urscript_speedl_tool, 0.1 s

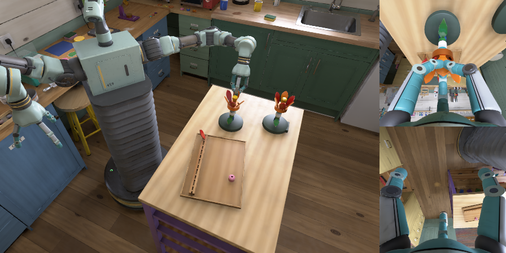R -526 644 564, 0 100 0, 87 0 49, 142, tips 0 -82 147, 71 41 147, -71 41 147. L 249 798 1003, -15 89 -43, 97 22 13, 1, tips 0 8 145, 6 -2 146, -10 -5 147. Base. Camera 991, 0 73 69, 100 0 0

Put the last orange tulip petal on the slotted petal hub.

speedl(in_tool([0.000, 0.000, 0.000, 0.00, 0.00, 0.00]), a=5) # right
rq_move(0) # right
set_thumb([0.000, 0.000, 0.000]) # right
set_index([0.000, 0.000, 0.000]) # right
set_middle([0.000, 0.000, 0.000]) # right
speedl(in_tool([0.000, 0.000, 0.000, 0.00, 0.00, 0.00]), a=5) # left
rq_move(250) # left
set_thumb([0.000, 0.033, 0.020]) # left
set_index([0.040, -0.025, 0.035]) # left
set_middle([-0.046, -0.029, 0.040]) # left
set_base([0.000, 0.000, 0.00])
